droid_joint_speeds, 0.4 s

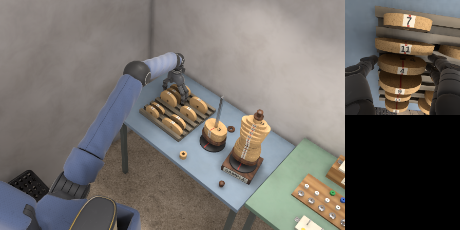R joints 19 116 -111 56 0 58 -76, -84 -1221 68, 0 0 -100, -92 39 0, 128, tips 0 -75 178, 15 75 179, -15 75 180. Torso joints 475. Base. Camera -445 397 1645, 15 -67 -73, -96 -29 7

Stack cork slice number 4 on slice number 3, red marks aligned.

[0.01, -0.01, -0.01, 0.00, 0.00, -0.01, 0.00, 0.12, 0.000, 0.000, 0.002, 0.000, 0.000, 0.002, 0.000, -0.002, 0.000, 0.000, 0.000, 0.000, 0.000]
